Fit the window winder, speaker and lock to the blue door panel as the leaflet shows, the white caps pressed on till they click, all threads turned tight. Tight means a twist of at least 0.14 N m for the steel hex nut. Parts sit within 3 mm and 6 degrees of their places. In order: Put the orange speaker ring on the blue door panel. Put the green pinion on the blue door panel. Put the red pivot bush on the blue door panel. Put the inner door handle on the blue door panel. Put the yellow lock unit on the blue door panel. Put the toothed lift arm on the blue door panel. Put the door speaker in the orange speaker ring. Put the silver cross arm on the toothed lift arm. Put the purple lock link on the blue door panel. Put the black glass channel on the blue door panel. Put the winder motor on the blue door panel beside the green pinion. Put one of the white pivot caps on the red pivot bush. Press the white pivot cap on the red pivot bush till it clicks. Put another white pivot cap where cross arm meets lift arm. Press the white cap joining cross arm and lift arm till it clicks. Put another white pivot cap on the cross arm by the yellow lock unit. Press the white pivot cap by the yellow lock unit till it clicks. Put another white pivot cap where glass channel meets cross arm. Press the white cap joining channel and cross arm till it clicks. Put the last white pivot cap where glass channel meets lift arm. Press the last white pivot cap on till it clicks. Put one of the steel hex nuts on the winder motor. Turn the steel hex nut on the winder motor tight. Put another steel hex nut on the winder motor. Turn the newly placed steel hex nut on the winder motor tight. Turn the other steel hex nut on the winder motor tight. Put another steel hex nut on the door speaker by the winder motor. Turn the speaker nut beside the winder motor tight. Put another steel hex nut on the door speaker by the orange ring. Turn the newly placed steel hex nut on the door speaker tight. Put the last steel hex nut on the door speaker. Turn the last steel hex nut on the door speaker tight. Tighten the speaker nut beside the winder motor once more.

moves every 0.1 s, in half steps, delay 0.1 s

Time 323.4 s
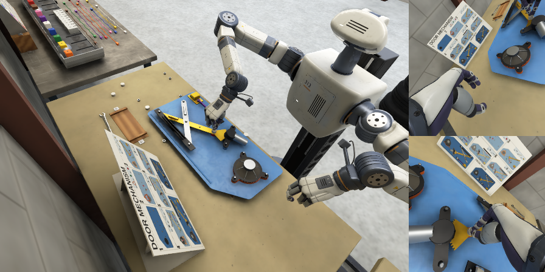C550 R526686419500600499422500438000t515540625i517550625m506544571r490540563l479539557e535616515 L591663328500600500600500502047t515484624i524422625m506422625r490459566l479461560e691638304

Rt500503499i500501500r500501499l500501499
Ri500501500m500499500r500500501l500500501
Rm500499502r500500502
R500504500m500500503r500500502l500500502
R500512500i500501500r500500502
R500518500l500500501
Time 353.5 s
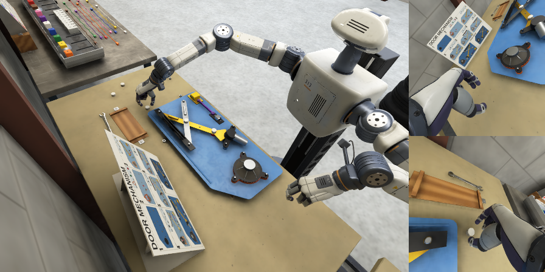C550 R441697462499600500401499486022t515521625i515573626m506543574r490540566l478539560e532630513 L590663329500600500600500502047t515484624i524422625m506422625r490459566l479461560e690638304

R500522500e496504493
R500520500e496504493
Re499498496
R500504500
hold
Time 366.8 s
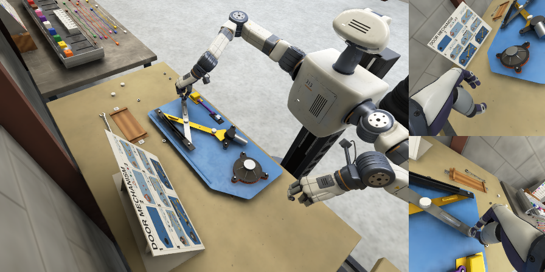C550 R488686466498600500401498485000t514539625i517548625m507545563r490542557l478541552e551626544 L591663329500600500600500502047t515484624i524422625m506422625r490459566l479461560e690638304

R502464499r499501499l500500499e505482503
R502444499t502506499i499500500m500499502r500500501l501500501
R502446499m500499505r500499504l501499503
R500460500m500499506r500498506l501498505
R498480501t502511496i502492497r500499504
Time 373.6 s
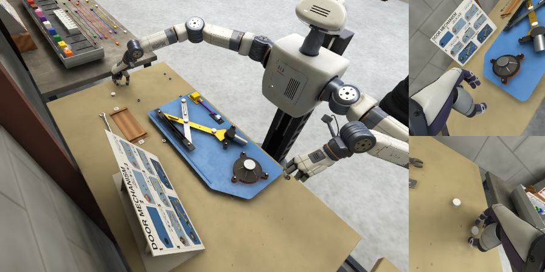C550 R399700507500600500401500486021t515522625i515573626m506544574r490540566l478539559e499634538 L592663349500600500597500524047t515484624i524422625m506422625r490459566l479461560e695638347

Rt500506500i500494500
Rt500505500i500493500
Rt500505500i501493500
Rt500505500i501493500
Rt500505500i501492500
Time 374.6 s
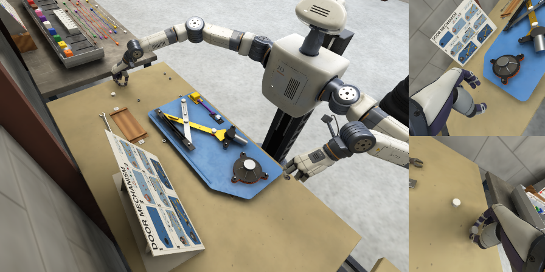C550 R399700507500600500401500486007t515530624i516561625m506544572r490540563l479539557e499634538 L592663349500600500597500524047t515484624i524422625m506422625r490459566l479461560e695638347

Rt501510498i501492498m500500497r500500497l501500498
Rt501511497i501490497m500500497l501500498
Rt501510497i501491497m500500497r500500497l500500498
R500502500t501511497i501490497m500500497l500500498
Rt502513496i502489497m500500497r500501497l500500498
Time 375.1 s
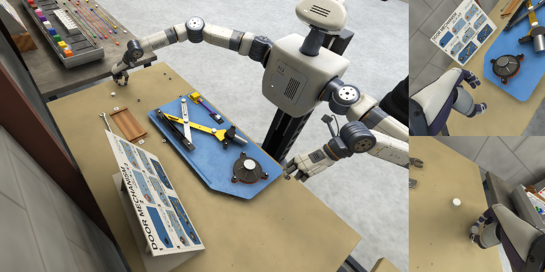C550 R399700507500600500401500486008t515530624i515562625m507544568r491540559l479539554e499634538 L592663349500600500597500524047t515484624i524422625m506422625r490459566l479461560e695638347

Rt502512497i502490498m500500497l500501498
Rt501510497i501492498m500500497
R500500500t501512497i501489497m500500497r499501499l500501499
R499488498t502513496i502488496m500501498r499501499l500501499
R498470501t502512497i502489497
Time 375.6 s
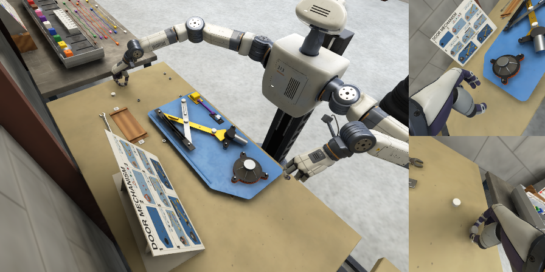C550 R400700507500600501401500486008t515531624i515562626m507544563r490541557l479541552e499634538 L592663349500600500597500524047t515484624i524422625m506422625r490459566l479461560e695638347

R499442498t502508498i501493498r500501499l500501499
R502420499t501506498i500494498m500500501r500501500l500501500
R505400494i500494498m500499502r500501501l500500501e509462510
R509392489r500500502e511458509
R529408466m500500502l501499501e513462517
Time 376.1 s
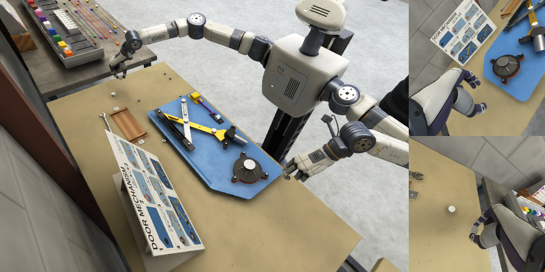C550 R400680506500600500401500486008t516530624i515563626m507544564r490542557l478541552e501627540 L592663349500600500597500524047t515484624i524422625m506422625r490459566l479461560e695638347

R552436443e515468523
R574468419i501493498m500500501
R586488403t501508498i501492498
R592500397t501510498i502490498m500500499r500501499
R593502394t501511497i502489497m500501498r500501498l500501499e501488498
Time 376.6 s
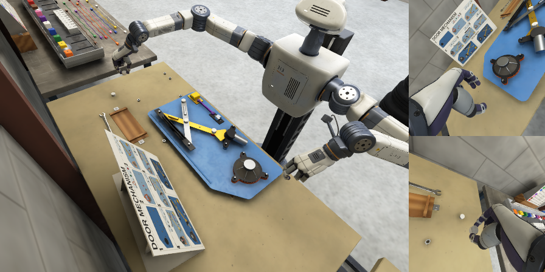C550 R416671489500600501401500486008t516530624i515563626m507544565r490542558l479541553e504622545 L592663349500600500597500524047t515484624i524422625m506422625r490459566l479461560e695638347

R593500394t501512497i502488496e498480486
R597500393t501513496i502486495l500501499e492476473
R595500394m500500499l500500499e489476464
R593502394i501488496e486476454
R595502394e485472442
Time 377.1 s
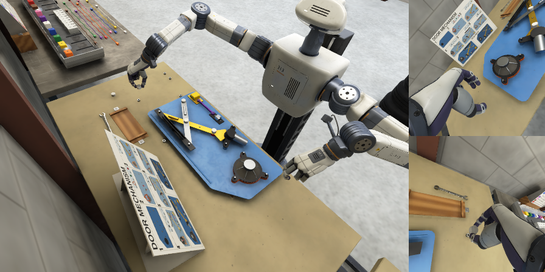C550 R441671460500600501401500486008t516531624i515562625m507545563r490543556l478542551e502617539 L592663349500600500597500524047t515484624i524422625m506422625r490459566l479461560e695638347

R595502394
R595500394
R595500394500498500500e487472414
R593500394e491470407
R595500394e496470399
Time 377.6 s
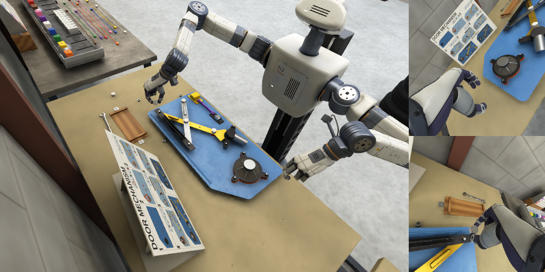C550 R462671437499600501401500485008t516531624i515562625m507545563r490543556l478542551e499610520 L592663349500600500597500524047t515484624i524422625m506422625r490459566l479461560e695638347

R595502394e500476391
R595502394e506480388
R594500396e513484385
R593500399e520488387
R580504411e523494397
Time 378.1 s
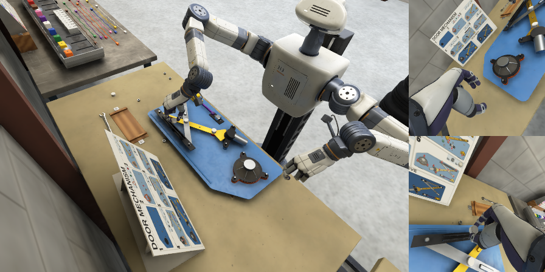C550 R486672411500600501401500485008t516531624i515562625m507545563r490543556l478542551e501605493 L592663349500600500597500524047t515484624i524422625m506422625r490459566l479461560e695638347

R564510428e521500416
R539518455
R522528477t500509498i501491498r500500499
R508538491t500506499i501494499r499500500
R503542497m500499502r500500501l501500501
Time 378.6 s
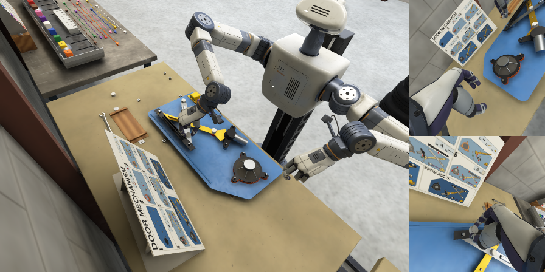C550 R498677397500600501401500485008t515531624i515563626m507545563r490543556l478542551e504607479 L592663349500600500597500524047t515484624i524422625m506422625r490459566l479461560e695638347

R500544500l501499502
R500540500i501493498r500499502
R500526500
hold
hold
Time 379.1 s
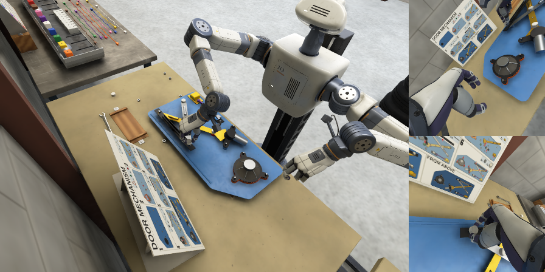C550 R498685397500600501401500485008t515530624i515563626m507544565r490542558l479541553e503611478 L592663349500600500597500524047t515484624i524422625m506422625r490459566l479461560e695638347

hold
hold
R501502502500502500500
hold
R501502502
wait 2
R498506501499500498500
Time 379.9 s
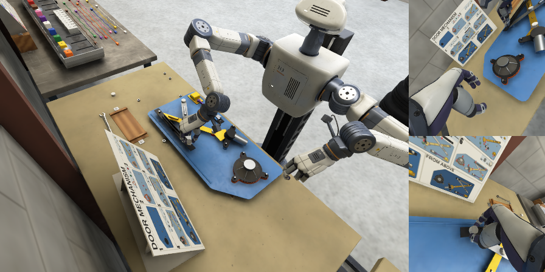C550 R498685398500600501401500486008t515530625i515563626m507544565r490542558l479541553e503611478 L592663349500600500597500524047t515484624i524422625m506422625r490459566l479461560e695638347

R498510501e500500500
R500516500
R500516500
R500512500
hold
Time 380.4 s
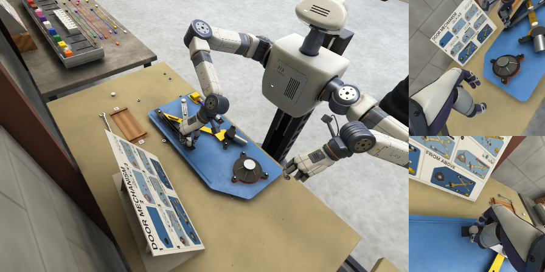C550 R498688398501600500401501486008t515530625i515562626m507544565r490542558l479541553e502612478 L592663349500600500597500524047t515484624i524422625m506422625r490459566l479461560e695638347

R500502500
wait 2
Rt500503499i500497499m500500501
Rt501500500i500500501m499500500
Rt500498500i500502500m500500499
Rt500496500i500504500m500500499
Rt500494500i500506499m500500502r500500502l500500502
Rt500496500m500500504r500499505l500499504
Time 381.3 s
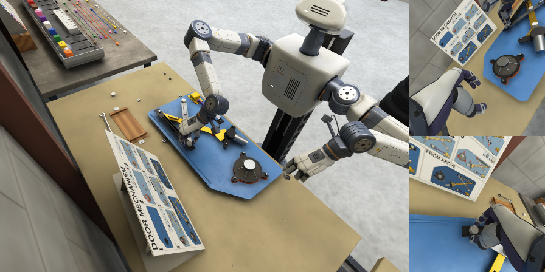C550 R498688398501600501401501486014t515526625i515567626m507544565r490542559l479541553e502612478 L592663349500600500597500524047t515484624i524422625m506422625r490459566l479461560e695638347

Ri500503500
Rm500498505r500499504l500499504
Ri500499500m500498504r500499503
Rm500499504r500500502
R500494500t500501500r500500502l501500501
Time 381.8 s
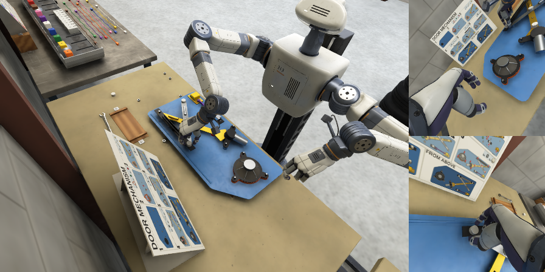C550 R498688398501600500401501486016t515524625i515569626m507542571r490540565l478539558e502612478 L592663349500600500597500524047t515484624i524422625m506422625r490459566l479461560e695638347

R500486500l501500501
R500480500m500501502
R500480500
R500484500
hold
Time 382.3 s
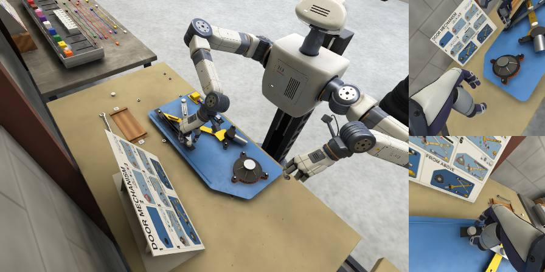C550 R498684398501600500401501486016t515525625i515569626m507543574r490540566l479539559e503610478 L592663349500600500597500524047t515484624i524422625m506422625r490459566l479461560e695638347

hold
hold
Rt500505500i500494500
hold
Rt500505500i500494500
Rt500505500i501494500
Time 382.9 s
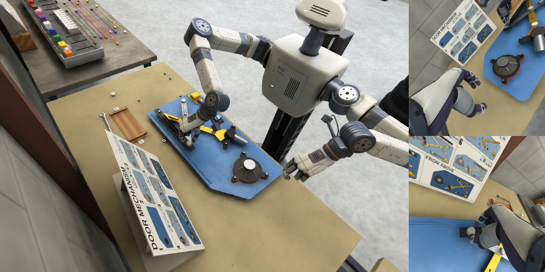C550 R498684398501600500401501486009t515530625i515563626m507543574r490540566l479539559e503610478 L592663349500600500597500524047t515484624i524422625m506422625r490459566l479461560e695638347

Rt500504500i501494500
Rt500505500i501494500
Rt499505500i500494500
Rt499505500i500494500
Rt500505500i501494500
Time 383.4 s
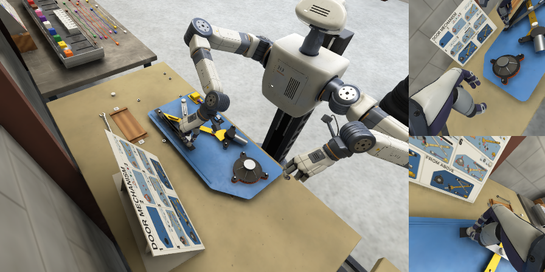C550 R498684398501600500401501486000t515537625i516555626m507543574r490540566l479539559e503610478 L592663349500600500597500524047t515484624i524422625m506422625r490459566l479461560e695638347

Rt500505500
hold
Rt501505498i501494498r500500499
Rt501509496i501489496m500500497r500500497l500500498
Rt501508497i501490497l501500497
Rt500504499i500495499m500500497r500500497
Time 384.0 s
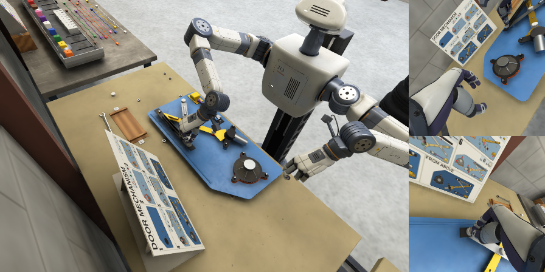C550 R498684398501600500401501486000t515540624i517550625m507543572r490540564l479539558e503610478 L592663349500600500597500524047t515484624i524422625m506422625r490459566l479461560e695638347

Rt501504499m500500497r500500497l500500498
Rm500500497l500500498
Rt501504499i501499500m500501498r500501498l500501499
Ri500499500m500500501r500501501l500501500
Rm500500502r500500502l500500502
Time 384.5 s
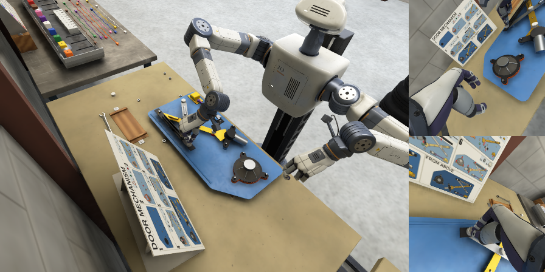C550 R498684398501600500401501486000t515539625i517551625m507544569r490541561l479540555e503610478 L592663349500600500597500524047t515484624i524422625m506422625r490459566l479461560e695638347

Rt501506498i501496498m500500501r500500501l500500501
R500506500r500500499
R500514500m500500499l500500499
R500520500t500504499i500496499m500500499
R500526500t501507498i501493498
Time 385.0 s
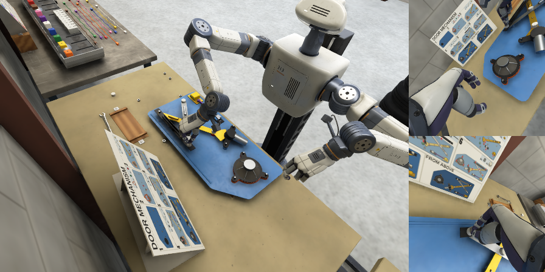C550 R498685398500600500401500486000t515540624i517551625m507544569r490541561l478540556e503611478 L592663350500600500597500524047t515484624i524422625m506422625r490459566l479461560e695638347

R498534501t501511496i501489496m500500498r500501498l500501498
R499540502t502512496i502489496m500500497r500500497l501501498
R498548501t502512496r500500497l501501498e499516490
R499556502t502513496i502488495m500500497r500501497l500501498e499518490
R496558501m500500497l500501498
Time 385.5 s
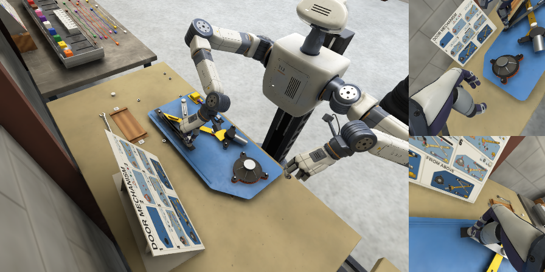C550 R498685397499600498401499486000t514541624i519550625m507544566r490541559l479541553e503611478 L593663350499600500597501524047t515484624i524422625m506422625r490459566l479461560e695638347

R496558501
Rm500501498r499501499l500500499
hold
hold
R497538503
R497516503
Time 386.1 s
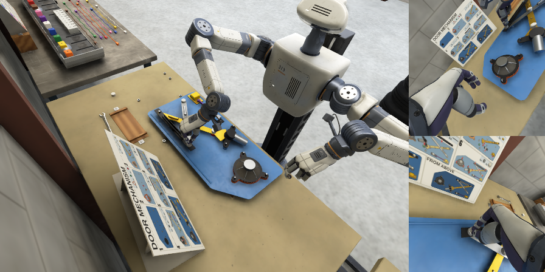C550 R498685397500600498401499486000t513541624i518551625m507545563r490543556l478542551e503611478 L593663350499600500597501524047t515484624i524422625m506422625r490459566l479461560e695638347

R496490501
R497464503
R499446502l500500499e507468510
R502444501r500500499
R502466499
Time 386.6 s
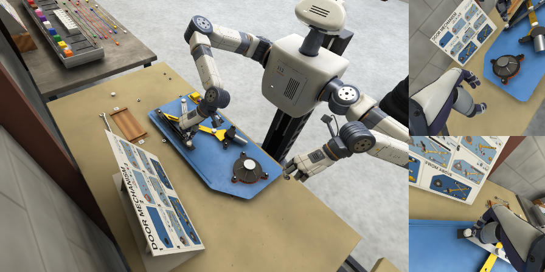C550 R498677398501600500401501486000t514541624i518550625m507545563r490543556l478542551e504607480 L592663349500600500597500524047t515484624i524422625m506422625r490459566l479461560e695638347

hold
hold
hold
hold
Rt502504499i500496499m500501499r500501500
